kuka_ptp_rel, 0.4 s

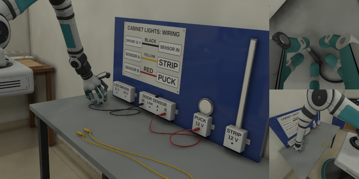R joints -29 52 103 -94 17 -55, 631 233 836, 50 -5 -86, -86 9 -51, 41, tips 0 -26 146, 25 -8 147, 16 23 147, -18 26 148, -26 -8 147. Torso joints 752. Base. Camera -113 -912 1301, 62 73 -29, 77 -64 5

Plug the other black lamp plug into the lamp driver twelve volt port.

PTP_REL {A1 -0.38, A2 -2.26, A3 1.47, A4 -1.53, A5 2.33, A6 2.91}
GRIP(36.6)
SET_middle({middle_x -0.1, middle_y -1.1, middle_z 0.2})
SET_ring({ring_x 1.5, ring_y -4.0, ring_z -0.9})
